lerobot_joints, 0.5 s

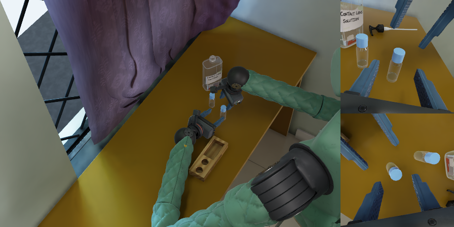R joints 18 21 -36 109 22 -97 141, 681 -88 131, 23 6 -97, 96 -17 22, 48. L joints 23 33 -56 94 -74 29 -76, 677 -29 86, 22 -93 -31, -97 -23 0, 58. Torso joints 879. Base. Camera -255 763 1860, 49 -30 -82, -58 -81 -5
{"right_j1.pos": 18.1, "right_j2.pos": 20.6, "right_j3.pos": -36.1, "right_j4.pos": 108.9, "right_j5.pos": 22.0, "right_j6.pos": -97.1, "right_j7.pos": 140.5, "right_grip.pos": 43, "left_j1.pos": 23.4, "left_j2.pos": 32.8, "left_j3.pos": -56.2, "left_j4.pos": 93.6, "left_j5.pos": -73.9, "left_j6.pos": 29.5, "left_j7.pos": -75.5, "left_grip.pos": 52, "t1.pos": 879.4, "forward.pos": 0.0, "left.pos": 0.0, "turn_left.pos": 0.0}

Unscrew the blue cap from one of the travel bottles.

{"right_j1.pos": 20.2, "right_j2.pos": 18.7, "right_j3.pos": -36.1, "right_j4.pos": 103.7, "right_j5.pos": 25.1, "right_j6.pos": -102.1, "right_j7.pos": 139.4, "right_grip.pos": 43, "left_j1.pos": 23.1, "left_j2.pos": 26.7, "left_j3.pos": -56.4, "left_j4.pos": 86.3, "left_j5.pos": -73.4, "left_j6.pos": 29.8, "left_j7.pos": -80.2, "left_grip.pos": 52, "t1.pos": 879.5, "forward.pos": 0.0, "left.pos": 0.0, "turn_left.pos": 0.0}
